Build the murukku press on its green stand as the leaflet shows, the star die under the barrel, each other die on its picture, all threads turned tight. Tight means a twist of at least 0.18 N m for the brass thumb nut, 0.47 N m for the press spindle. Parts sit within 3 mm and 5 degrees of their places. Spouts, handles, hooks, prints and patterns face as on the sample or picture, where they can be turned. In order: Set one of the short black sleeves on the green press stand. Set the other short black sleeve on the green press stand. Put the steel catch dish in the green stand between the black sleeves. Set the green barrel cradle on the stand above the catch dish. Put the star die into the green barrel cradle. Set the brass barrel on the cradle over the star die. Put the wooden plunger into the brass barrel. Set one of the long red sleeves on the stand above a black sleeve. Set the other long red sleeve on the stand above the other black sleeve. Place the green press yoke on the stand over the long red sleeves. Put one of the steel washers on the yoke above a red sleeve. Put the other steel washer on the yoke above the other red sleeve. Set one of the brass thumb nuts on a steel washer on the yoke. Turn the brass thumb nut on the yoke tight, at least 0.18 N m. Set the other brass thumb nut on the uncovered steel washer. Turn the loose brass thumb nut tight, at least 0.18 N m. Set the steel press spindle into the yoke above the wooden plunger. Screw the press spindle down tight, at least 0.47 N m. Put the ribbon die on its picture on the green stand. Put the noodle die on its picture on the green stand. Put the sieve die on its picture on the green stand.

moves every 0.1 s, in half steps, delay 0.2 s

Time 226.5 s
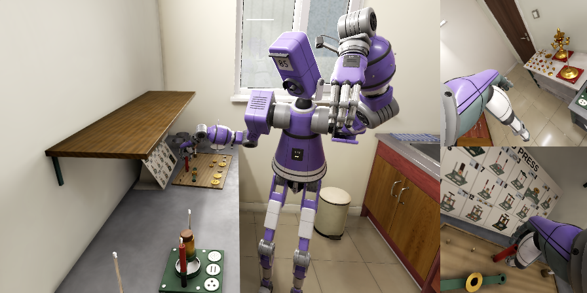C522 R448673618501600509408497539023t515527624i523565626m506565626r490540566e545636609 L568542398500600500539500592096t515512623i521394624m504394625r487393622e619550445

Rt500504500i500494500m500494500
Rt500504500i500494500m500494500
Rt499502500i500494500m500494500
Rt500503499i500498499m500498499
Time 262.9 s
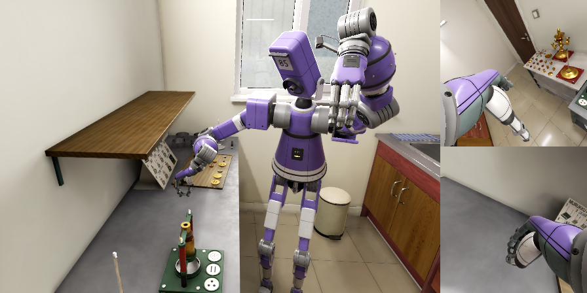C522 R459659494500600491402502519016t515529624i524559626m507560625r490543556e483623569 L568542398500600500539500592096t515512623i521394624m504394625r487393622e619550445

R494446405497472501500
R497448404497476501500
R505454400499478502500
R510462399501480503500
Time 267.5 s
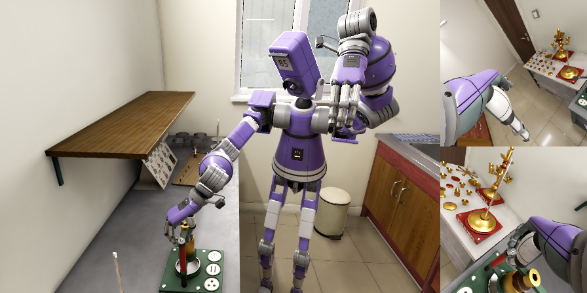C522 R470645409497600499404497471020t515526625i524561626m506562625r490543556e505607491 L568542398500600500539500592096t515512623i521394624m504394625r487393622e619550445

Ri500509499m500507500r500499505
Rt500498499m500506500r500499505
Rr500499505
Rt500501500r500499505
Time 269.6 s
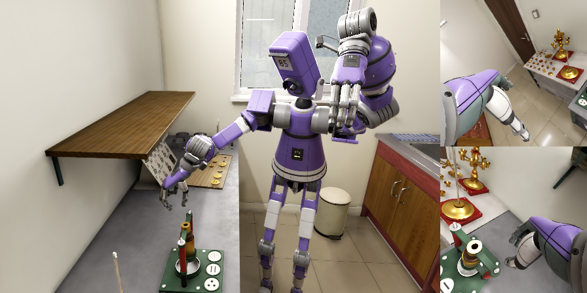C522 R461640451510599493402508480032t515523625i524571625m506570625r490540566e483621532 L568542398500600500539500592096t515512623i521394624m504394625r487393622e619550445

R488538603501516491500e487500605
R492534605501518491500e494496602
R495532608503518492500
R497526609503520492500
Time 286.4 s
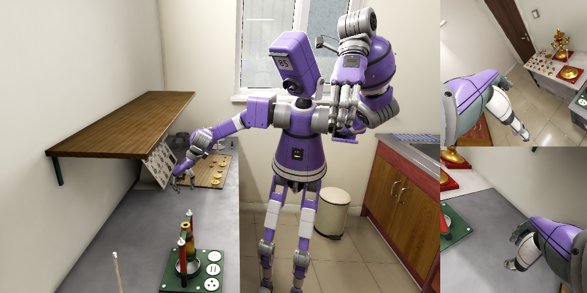C522 R461651498514599495402513484041t515519624i524575625m506574626r490540566e486621580 L568542398500600500539500592096t515512623i521394624m504394625r487393622e619550445

R495530608504522493500
R496528610504522493500
R494528609503522495500
R497528609502522497500
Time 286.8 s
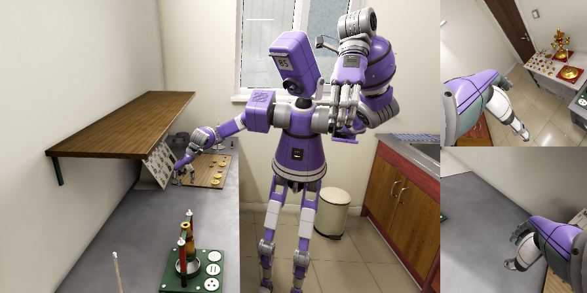C522 R460657521518598494402518501041t515519624i524575625m506574626r490540566e500627595 L568542398500600500539500592096t515512623i521394624m504394625r487393622e619550445

R500528611502522497500
R504524609502522497500
R508524609501522498500
R513524605502522501500
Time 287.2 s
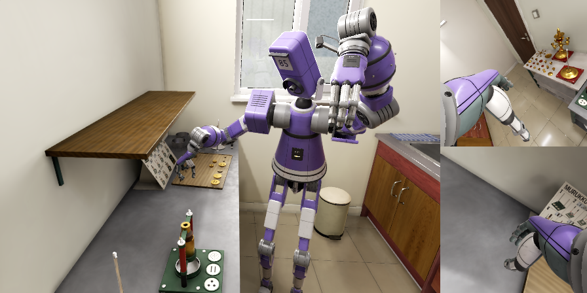C522 R460662545520598492404521517041t515519624i524575625m506574626r490540566e518630607 L568542398500600500539500592096t515512623i521394624m504394625r487393622e619550445

R520522607503522502500e585490538
R524518608503522502500
R526516604503522502500
R531516605504524505500
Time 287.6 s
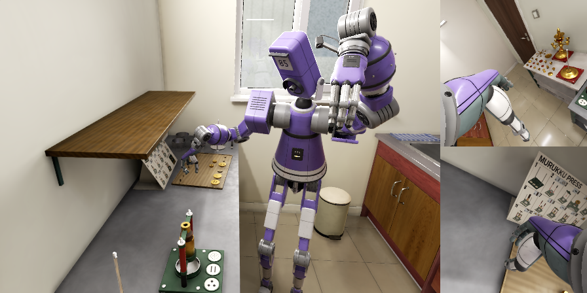C522 R463667572518598489409520535041t515519624i524575625m506574626r490540566e537628614 L568542398500600500539500592096t515512623i521394624m504394625r487393622e619550445

R534516603506524506500
R536516601507524507500
R537516599507524507500
R538516601506524506500
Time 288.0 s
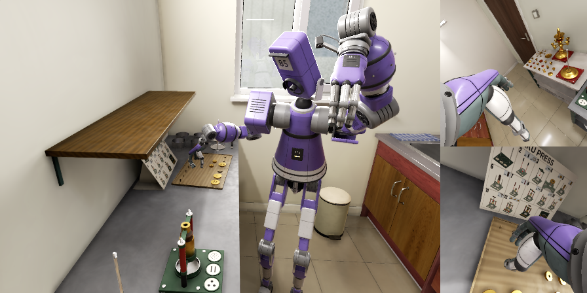C522 R470670592512599489415516550041t515519624i524575625m506574626r490540566e556626616 L568542398500600500539500592096t515512623i521394624m504394625r487393622e619550445

R540518599506524506500e564484495
R540520599508524506500e554472502
R540522602508524506500e542448516
R538522598508524506500e530438523
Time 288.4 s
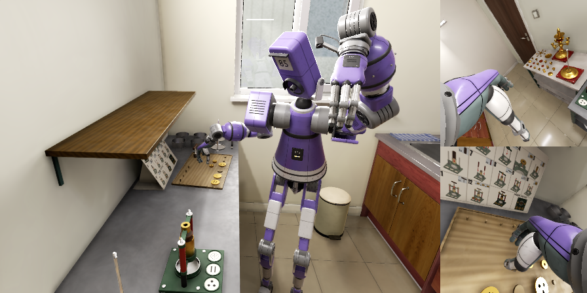C522 R479675618505600493427509567041t515519624i524575625m506574626r490540566e570622616 L568542398500600500539500592096t515512623i521394624m504394625r487393622e619550445

R538522598508524506500e518436524
R537524592508524506500e509440523
R534524586509522504500e499452519
R526522566506516502500e493466514
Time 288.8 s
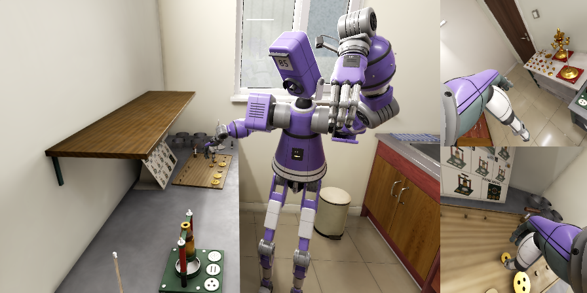C522 R486679637501600498438502578041t515519624i524575625m506574626r490540566e574608621 L568542398500600500539500592096t515512623i521394624m504394625r487393622e619550445

R515518539503510502500e497488505
R508512517e500500500
R502504504e501504498
hold
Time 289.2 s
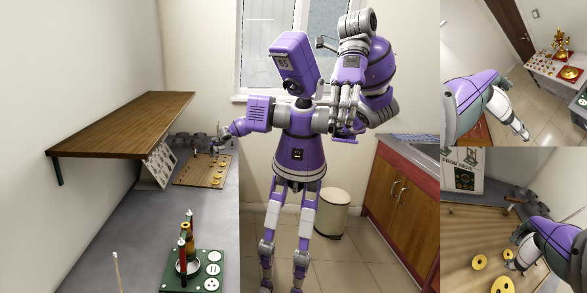C522 R491684649499600501447498585041t515519624i524575625m506574626r490540566e574604623 L568542398500600500539500592096t515512623i521394624m504394625r487393622e619550445

hold
hold
hold
hold
hold
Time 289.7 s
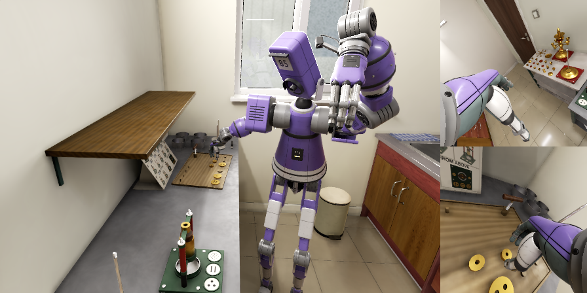C522 R491684649499600502447498585041t515519624i524575625m506574626r490540566e574604623 L568542398500600500539500592096t515512623i521394624m504394625r487393622e619550445

hold
R501510498
R503522499
R502528501
R500528500
R500522500
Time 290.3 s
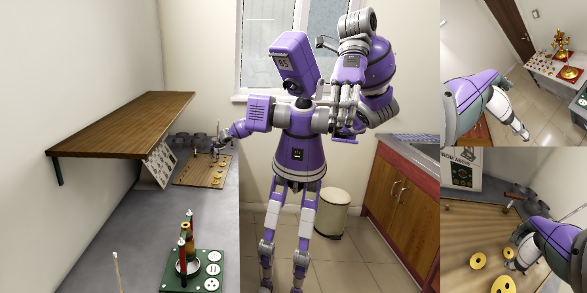C522 R491688649499600502447498585041t515519624i524575625m506574626r490540566e573607622 L568542398500600500539500592096t515512623i521394624m504394625r487393622e619550445

R500516500
hold
hold
hold
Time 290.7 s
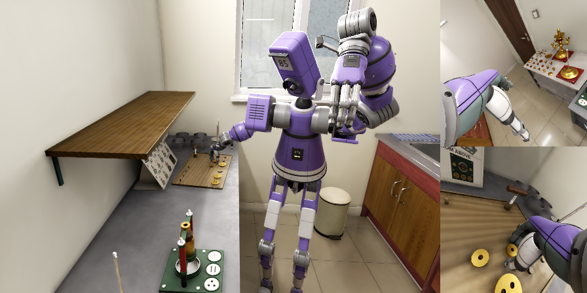C522 R491691649499600502447498585041t514519624i524575625m506574626r490540566e573610621 L568542398500600500539500592096t515512623i521394624m504394625r487393622e619550445

Rt501506500i500495500m500494500
hold
Ri500495500m500494500
Rt500504500i500495500m500494500
Rt500504500i500495500m500494500
Rt500504500i500495500m500494500
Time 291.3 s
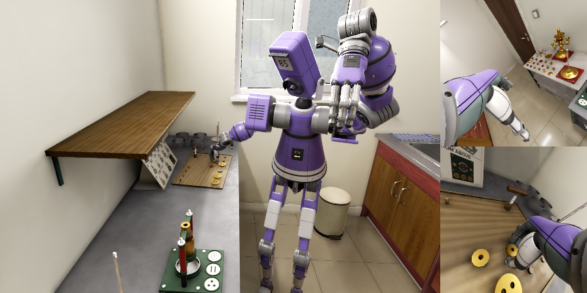C522 R491691649499600502447498585028t515524624i524568625m506567626r490540566e573610621 L568542398500600500539500592096t515512623i521394624m504394625r487393622e619550445

Rt500505500i500495500m500494500
Rt499500500i500494500m500500499
Rt500504499i499498499m500497498
Rt501511497i499496498m500494497r500500498
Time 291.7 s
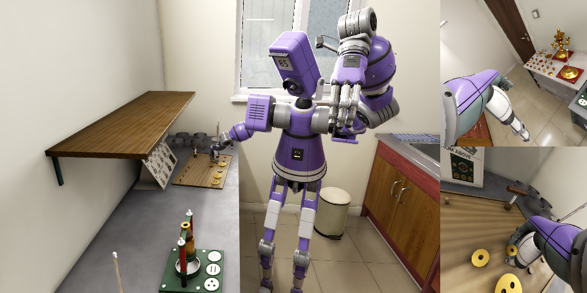C522 R491691649499600502447498585023t515525625i524564626m506562626r490540566e573609621 L568542398500600500539500592096t515512623i521394624m504394625r487393622e619550445

Rt501515496i499496498m500493498r500500497
Ri499495499r500500497
Rt501514497i499494499r500500497
Ri499493498m500493497r500500497
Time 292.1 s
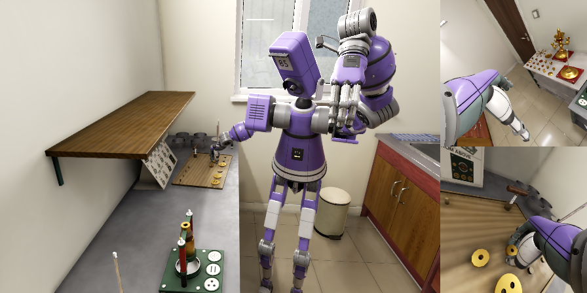C522 R491691649499600502447498585021t515527624i524564625m506562626r490540563e573610621 L568542398500600500539500592096t515512623i521394624m504394625r487393622e619550445

Rr500500497
hold
Rt501515496r500501497
R498494499
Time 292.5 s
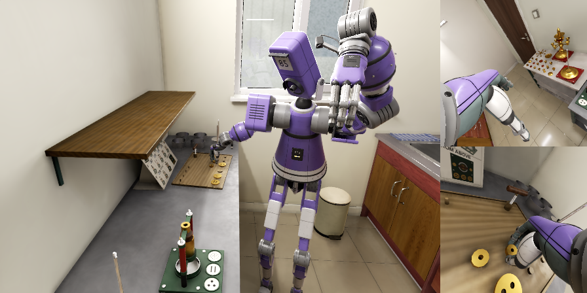C522 R491691649499600502447498585020t515527624i524563625m506562625r490540559e573610621 L568542398500600500539500592096t515512623i521394624m504394625r487393622e619550445

R498482496r500501498
R493470486503498502500r500501498e502476508
R486464467506496502500
R476462446507492504500
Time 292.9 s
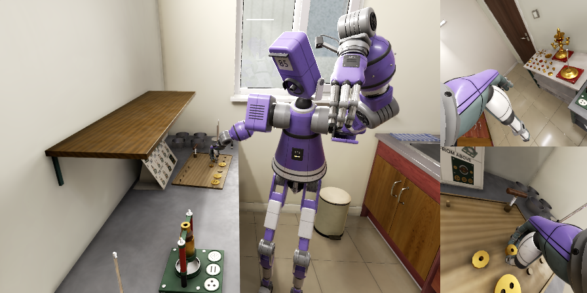C522 R490687647498600503446496584020t515527624i524563625m506562625r490542556e573607622 L568542398500600500539500592096t515512623i521394624m504394625r487393622e619550445

R467460427508488506500t502517495i498492497m500491496r500501500
R462468414508484506500
R460478408507482504500e477518502
R460488406503478502500m499492497e457506510
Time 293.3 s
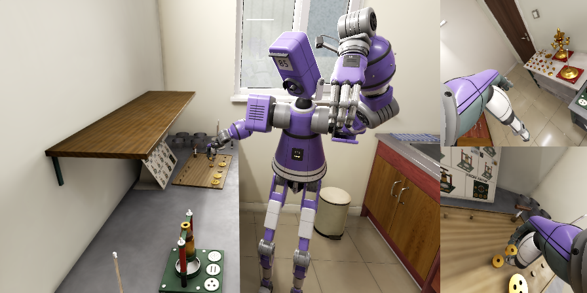C522 R483679630493599509438489578020t515527624i524563625m506562625r490543556e572609622 L568542398500600500539500592096t515512623i521394624m504394625r487393622e619550445

R460498406501476498500e448504513
R460502406501476496500
R457500403499474494500
R457496403496474495500
